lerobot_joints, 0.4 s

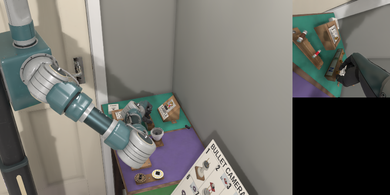R joints 44 44 -85 107 4 -33 10, 510 -34 49, 61 -11 -79, 25 97 6, 6, tips 15 31 124, 15 62 125, 6 44 74, -10 40 66, -21 39 60. Torso joints 791. Base. Camera -141 -1093 1115, 41 68 -60, 86 -52 0
{"j1.pos": 44.5, "j2.pos": 44.3, "j3.pos": -85.5, "j4.pos": 106.8, "j5.pos": 3.7, "j6.pos": -33.1, "j7.pos": 9.7, "grip.pos": 7, "thumb_x.pos": 15.2, "thumb_y.pos": 31.5, "thumb_z.pos": 124.2, "index_x.pos": 15.4, "index_y.pos": 62.2, "index_z.pos": 125.2, "middle_x.pos": 6.3, "middle_y.pos": 43.7, "middle_z.pos": 74.5, "ring_x.pos": -9.9, "ring_y.pos": 40.1, "ring_z.pos": 66.3, "little_x.pos": -20.8, "little_y.pos": 39.1, "little_z.pos": 59.6, "t1.pos": 790.8, "forward.pos": 0.0, "left.pos": 0.0, "turn_left.pos": 0.0}

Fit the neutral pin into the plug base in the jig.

{"j1.pos": 43.7, "j2.pos": 44.4, "j3.pos": -85.0, "j4.pos": 106.5, "j5.pos": 2.9, "j6.pos": -32.3, "j7.pos": 10.0, "grip.pos": 0, "thumb_x.pos": 15.2, "thumb_y.pos": 39.1, "thumb_z.pos": 124.3, "index_x.pos": 16.7, "index_y.pos": 55.1, "index_z.pos": 125.2, "middle_x.pos": 5.4, "middle_y.pos": 43.7, "middle_z.pos": 74.1, "ring_x.pos": -10.3, "ring_y.pos": 40.2, "ring_z.pos": 66.3, "little_x.pos": -20.5, "little_y.pos": 39.1, "little_z.pos": 59.6, "t1.pos": 790.8, "forward.pos": 0.0, "left.pos": -0.2, "turn_left.pos": 0.0}
